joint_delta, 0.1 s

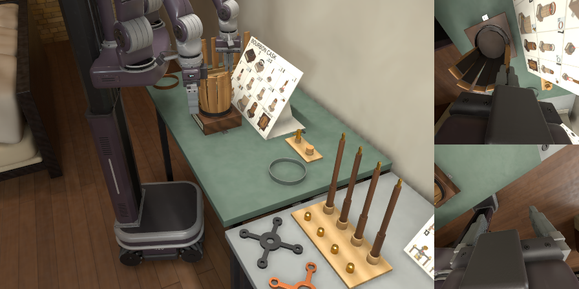R joints 48 4 19 124 0 33 -48, 249 -403 1108, 0 0 -100, 0 -100 0, 94. L joints -35 25 26 96 0 33 116, 380 -35 1035, 0 1 -100, 99 -16 0, 6. Torso joints 827. Base. Camera 299 -1392 1684, 1 80 -60, 100 -4 -4

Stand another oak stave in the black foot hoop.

L500505503498500492500494 B500500500
